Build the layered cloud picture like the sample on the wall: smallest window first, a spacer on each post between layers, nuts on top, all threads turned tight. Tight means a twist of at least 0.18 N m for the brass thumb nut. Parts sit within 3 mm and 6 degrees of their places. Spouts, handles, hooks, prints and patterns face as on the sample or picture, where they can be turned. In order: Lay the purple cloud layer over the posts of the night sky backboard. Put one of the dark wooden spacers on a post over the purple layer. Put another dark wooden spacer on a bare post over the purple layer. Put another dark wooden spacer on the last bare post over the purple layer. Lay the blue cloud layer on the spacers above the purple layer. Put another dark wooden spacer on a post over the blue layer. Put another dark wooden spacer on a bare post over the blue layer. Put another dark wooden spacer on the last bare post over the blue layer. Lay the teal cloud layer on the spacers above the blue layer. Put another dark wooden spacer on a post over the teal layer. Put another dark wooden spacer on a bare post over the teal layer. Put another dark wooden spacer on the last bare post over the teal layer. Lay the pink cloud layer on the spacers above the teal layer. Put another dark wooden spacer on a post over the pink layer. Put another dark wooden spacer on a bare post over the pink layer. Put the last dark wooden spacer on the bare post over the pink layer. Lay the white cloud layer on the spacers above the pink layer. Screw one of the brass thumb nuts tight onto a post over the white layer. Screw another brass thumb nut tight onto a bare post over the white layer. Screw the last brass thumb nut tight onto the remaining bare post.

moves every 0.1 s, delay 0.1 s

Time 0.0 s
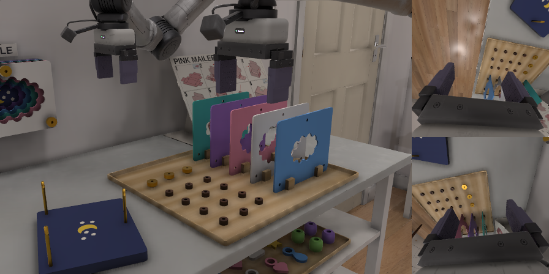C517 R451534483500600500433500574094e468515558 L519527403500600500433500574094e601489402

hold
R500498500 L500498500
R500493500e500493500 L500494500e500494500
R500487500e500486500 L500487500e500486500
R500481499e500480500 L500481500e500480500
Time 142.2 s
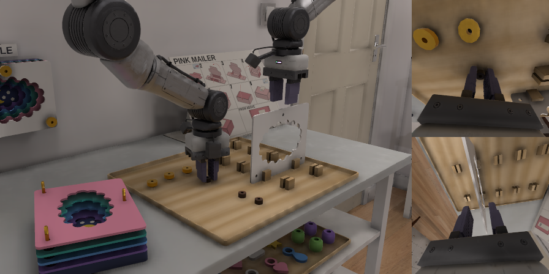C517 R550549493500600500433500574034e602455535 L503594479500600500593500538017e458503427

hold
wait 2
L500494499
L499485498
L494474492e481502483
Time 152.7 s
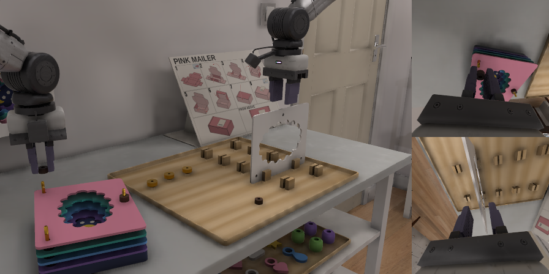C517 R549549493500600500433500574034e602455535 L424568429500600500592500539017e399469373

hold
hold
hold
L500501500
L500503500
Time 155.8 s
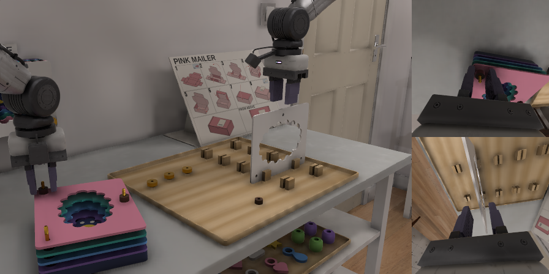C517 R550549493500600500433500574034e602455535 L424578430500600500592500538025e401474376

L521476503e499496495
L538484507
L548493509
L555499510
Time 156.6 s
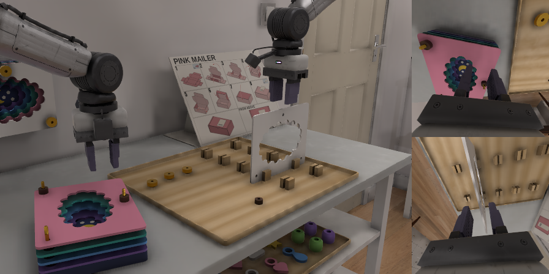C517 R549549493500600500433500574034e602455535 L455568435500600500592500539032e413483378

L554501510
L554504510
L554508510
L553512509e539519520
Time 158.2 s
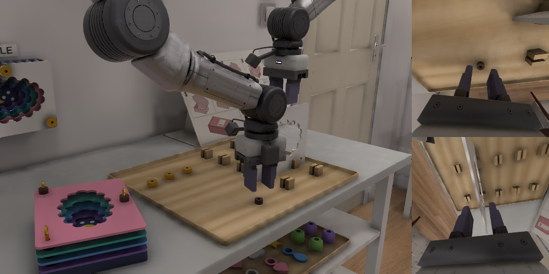C517 R549549493500600500433500574034e602455535 L531586450500600500592500539032e473501407

hold
R500507500 L500506501
R500515500500499500500 L500512500
R500520500 L500516500
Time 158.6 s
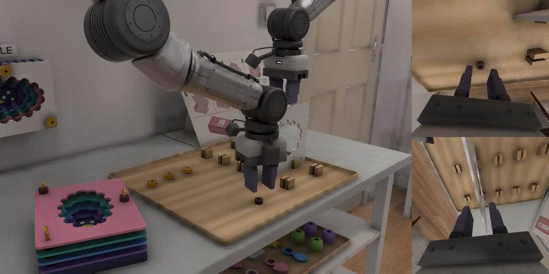C517 R550550493500600500433500574034e602456534 L531587450500600500592500539032e473501408

R500521500500500500466 L499517500500501500468
R500516500 L500513500
R499509500 L500507501500500500500
R500503500 L500503500
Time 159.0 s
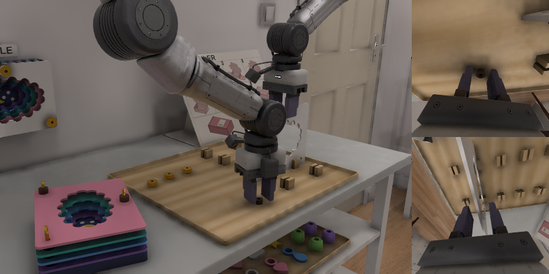C517 R550558493500600500432500574034e600460532 L531593450500600500593500538029e475501411

hold
hold
hold
hold
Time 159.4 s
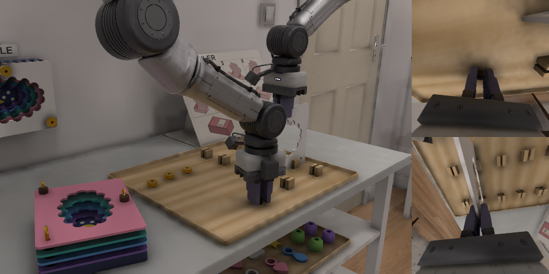C517 R550558493500600500432500574004e599460532 L531594450500600500592500538016e476501412

hold
L500493499
L498483498e489501491
L491472494e478502481
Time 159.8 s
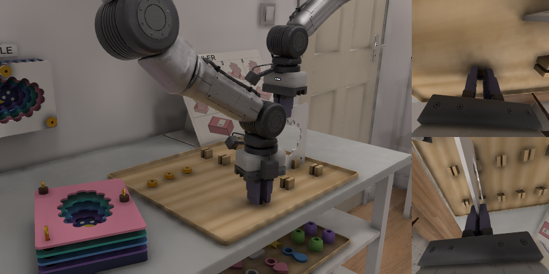C517 R550558493500600500432500574004e599460532 L531593450500600500592500538016e475501411

R500499500 L482464489e470501472
R499493499 L474461482
R499485499 L469461479
R495476496 L463466476
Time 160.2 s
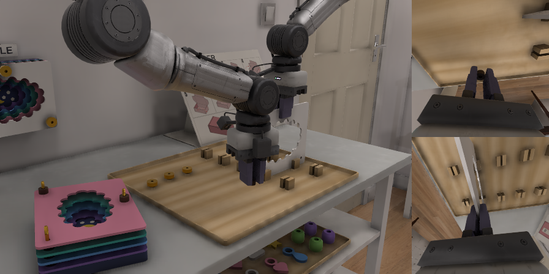C517 R549557493500600500432500574004e600460532 L525579445500600500592500538016e464501400

R489473491 L459473473e459490466
R477481479 L455482470e457487468
R466492469 L453491468e457484469
R460498463 L453497467e459481470
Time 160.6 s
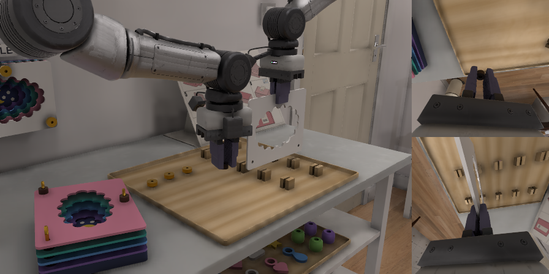C517 R545548489500600500432500574004e601459530 L509567434500600500592500538016e447497385

R459499463 L452500467e460478472
R460500464 L453501468e462475474
R460500464 L453502468e463473475
R460499464 L453502468e466472476
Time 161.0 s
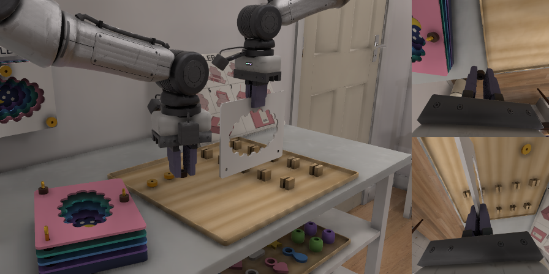C517 R529548474500600500432500574004e594470512 L489567420500600500592500538016e431488373

R461499464 L453501468e468470477
R463499467 L453501467e470468479
R466499471 L453501467e472468481
R476499478 L454501469e475468483
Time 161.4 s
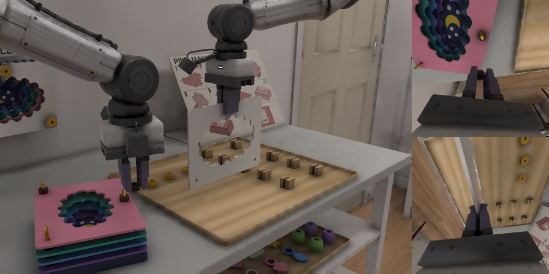C517 R512547459500600500432500574004e582479496 L470567406500600500592500538016e417475363

R485499486 L455501469e478468485
R493500493 L457501470
R497500498 L461502473
L470501480
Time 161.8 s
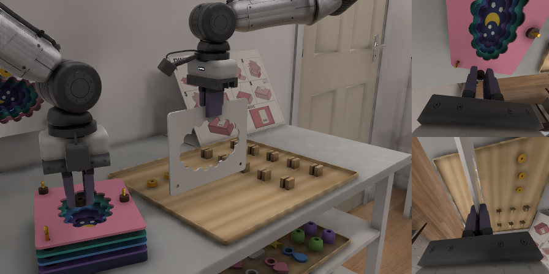C517 R505547452500600500432500574004e576482488 L451568393500600500592500538016e408462357

L481501487
L491500494
L497500498
hold
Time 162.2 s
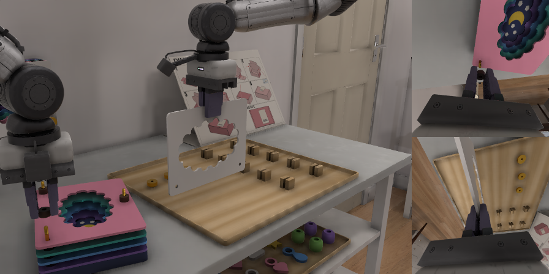C517 R505547452500600500432500574004e576482488 L442568387500600500592500538016e405456354

hold
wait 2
L500502501
L500505501
L499506501
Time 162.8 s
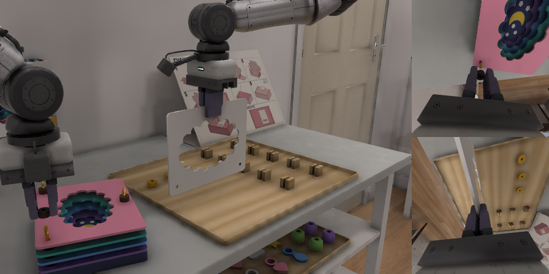C517 R505547452500600500432500574004e576482488 L442568387500600500592500538016e405456354

L500506500
L500505500
L500505500
L500506500
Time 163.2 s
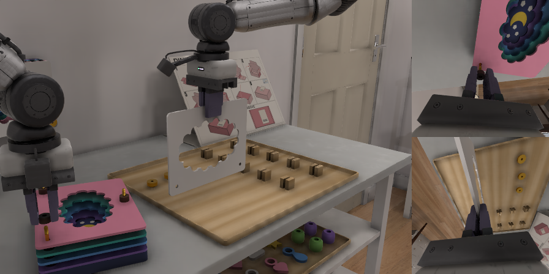C517 R505547452500600500432500574004e576482488 L442571387500600500592500538016e406458355

L500506500
L500505500
L500505500
L500506499
